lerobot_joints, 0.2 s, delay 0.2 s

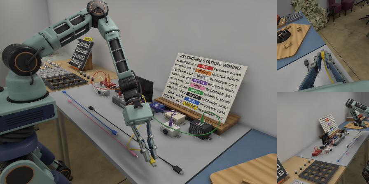R joints -4 59 -48 121 -72 11 -25, 286 -442 88, -22 -74 -64, -96 28 0, 14. Torso joints 370. Base. Camera -103 -822 533, 61 70 -37, 76 -64 3
{"j1.pos": -4.4, "j2.pos": 59.5, "j3.pos": -47.6, "j4.pos": 121.3, "j5.pos": -71.8, "j6.pos": 11.1, "j7.pos": -25.1, "grip.pos": 10, "t1.pos": 369.8, "forward.pos": 0.0, "left.pos": 0.0, "turn_left.pos": 0.0}

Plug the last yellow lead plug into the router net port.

{"j1.pos": 5.1, "j2.pos": 49.6, "j3.pos": -36.2, "j4.pos": 118.2, "j5.pos": -63.4, "j6.pos": 23.3, "j7.pos": -37.8, "grip.pos": 0, "t1.pos": 370.5, "forward.pos": 0.0, "left.pos": 0.0, "turn_left.pos": 0.0}
